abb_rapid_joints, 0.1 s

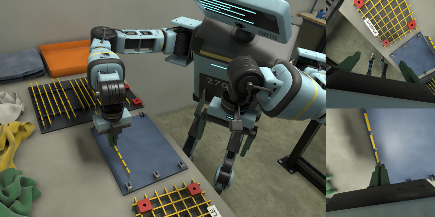R joints 126 47 -98 92 94 -87 -10, 557 -280 96, 0 -2 -100, -82 57 -1, 3. L joints 132 16 -79 79 99 -106 65, 540 59 257, 0 0 -100, 0 -100 0, 110. Torso joints 367. Base. Camera 1065 76 730, -74 -28 -61, -42 90 10
T_ROB_R: MoveAbsJ [126.1,46.6,-97.7,92.3,93.5,-87.3,-9.7], vmax, fine, tool0;
T_ROB_R: g_MoveTo 3.5;
T_ROB_L: MoveAbsJ [132.3,15.7,-78.9,78.6,99.2,-106.3,65.4], vmax, fine, tool0;
T_ROB_L: g_MoveTo 110.0;
Set_torso [367.1];
Set_base [0.0,0.0,0.0];

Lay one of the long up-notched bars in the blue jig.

T_ROB_R: MoveAbsJ [123.5,45.3,-98.9,91.4,91.4,-86.8,-9.2], vmax, fine, tool0;
T_ROB_R: g_MoveTo 0.0;
T_ROB_L: MoveAbsJ [132.3,15.7,-78.9,78.7,99.3,-106.3,65.5], vmax, fine, tool0;
Set_base [0.0,-0.1,0.0];
